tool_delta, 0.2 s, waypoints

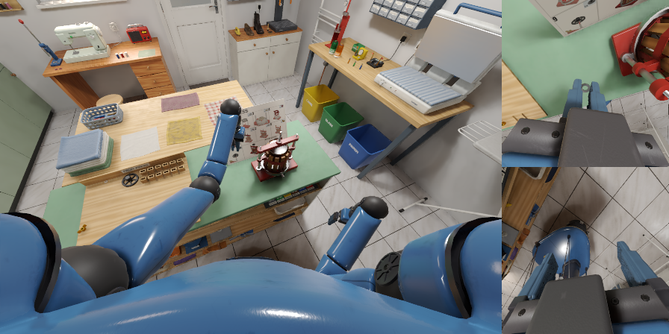R 402 754 195, 0 100 0, 94 0 -35, 94. L -75 630 536, 1 100 -1, 98 -1 -18, 14. Base. Camera 1704, 0 83 56, 100 0 0

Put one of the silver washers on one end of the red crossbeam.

R500500500 L509553474499501510486 B500500500
